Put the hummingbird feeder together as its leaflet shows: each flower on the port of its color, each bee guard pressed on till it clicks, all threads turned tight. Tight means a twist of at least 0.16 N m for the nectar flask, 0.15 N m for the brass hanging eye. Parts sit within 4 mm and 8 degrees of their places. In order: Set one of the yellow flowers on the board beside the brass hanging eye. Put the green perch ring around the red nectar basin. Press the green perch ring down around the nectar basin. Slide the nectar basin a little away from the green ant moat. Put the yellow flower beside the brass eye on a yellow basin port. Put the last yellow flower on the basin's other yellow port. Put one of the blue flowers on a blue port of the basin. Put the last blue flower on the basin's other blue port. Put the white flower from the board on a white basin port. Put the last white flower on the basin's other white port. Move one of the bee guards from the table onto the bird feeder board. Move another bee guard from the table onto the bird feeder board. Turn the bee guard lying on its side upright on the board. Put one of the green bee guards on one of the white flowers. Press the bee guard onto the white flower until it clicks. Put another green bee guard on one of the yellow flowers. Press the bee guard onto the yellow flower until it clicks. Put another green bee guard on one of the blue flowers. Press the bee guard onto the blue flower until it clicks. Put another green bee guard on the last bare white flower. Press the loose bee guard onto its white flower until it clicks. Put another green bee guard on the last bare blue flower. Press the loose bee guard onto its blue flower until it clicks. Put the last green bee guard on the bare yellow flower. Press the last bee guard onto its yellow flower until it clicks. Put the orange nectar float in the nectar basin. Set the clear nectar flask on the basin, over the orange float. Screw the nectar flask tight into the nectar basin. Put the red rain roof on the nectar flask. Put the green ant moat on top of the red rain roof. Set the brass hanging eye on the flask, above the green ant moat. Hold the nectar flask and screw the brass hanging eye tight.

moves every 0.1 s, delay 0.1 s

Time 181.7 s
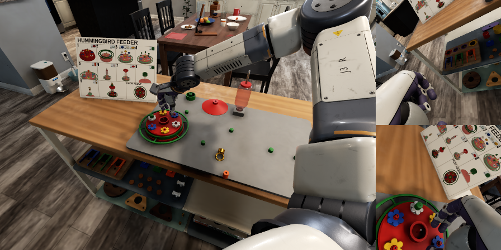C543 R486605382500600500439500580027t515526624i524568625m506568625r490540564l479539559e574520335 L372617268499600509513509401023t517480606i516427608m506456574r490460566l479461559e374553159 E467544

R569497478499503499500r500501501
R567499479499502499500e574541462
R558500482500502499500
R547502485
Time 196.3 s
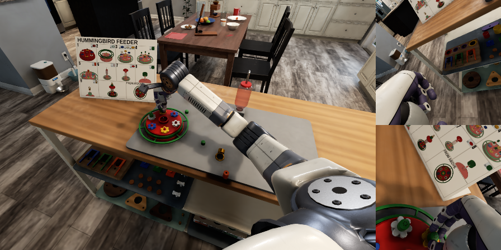C543 R472615399500600500450500587009t515534624i524559625m506557625r490543556l478542551e548598335 L372617268499600509513509401023t517480606i516427608m506456574r490460566l479461559e375553159 E467544

R500504500t500498500i500502500m500502500r500499500
Rt500496500i500504500m500504500
R501491498500501500500t500492500i500508500m500509499r500499502l500499501
R507479496500503500500i500509500m500510499r500497503l500500503
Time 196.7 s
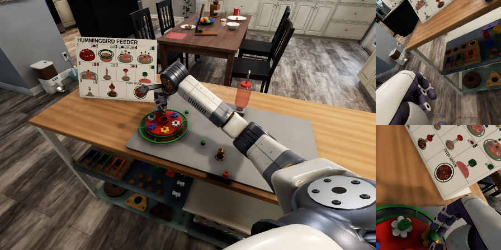C543 R472616399500600500451500587018t515530624i524564625m506562625r490542556l478542551e548598335 L372617268499600509513509401023t517480606i516427608m506456574r490460566l479461559e375553159 E467544

R525477489500509500500i500504500r500499506l500499503
R546486480499515500500m500502500l501497504
R560495474499520500500r500500504l501498505
R565496473500522500500
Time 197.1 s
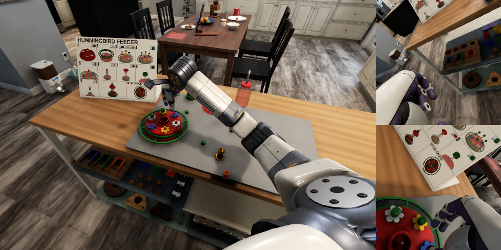C543 R484609394499600500463500593028t515526624i524568625m506569625r490540562l478539555e555598334 L373617268499600509513509401023t517480606i516427608m506456574r490460566l479461559e375553159 E467544

R565498472500523499500r500500502e551501482
R565499472499523499500r500500502l500500502
R564500472499522499500
R566501472499523500500r500500502
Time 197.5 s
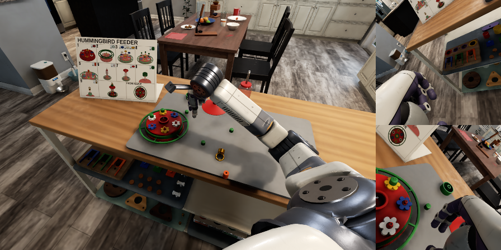C543 R508609383499600501492499600028t515526624i524568625m506568625r490540565l479539559e574600327 L372617268499600509513509401023t517480606i516427608m506456574r490460566l479461559e375553159 E467544

R565501472499523499500
R565502472499523499500e556476471
R562503473499521499500e561459471
R560503474499520499500e554463467
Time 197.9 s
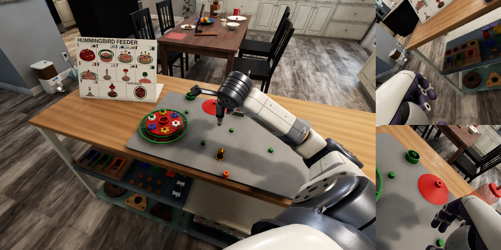C543 R533609372500600501522499598028t515526624i524568625m506568625r490540566l478539560e593597316 L372617268499600509513509401023t517480606i516427608m506456574r490460566l479461559e375553159 E467544

R559504474499520500500e536489460
R560505474499521500500e522515452
R563508473499522500500e520515447
R565508472499523499500e522505445
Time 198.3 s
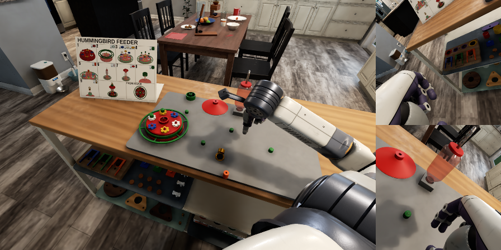C543 R555610362499600500547500588028t515526624i524568625m506568625r490540566l478539560e610590300 L372617268499600509513509401023t517480606i516427608m506456574r490460566l479461559e375553159 E467544

R560509474499521499500e517504449
R552510478500518499500e508510454
R534508486500513499500
R517505493
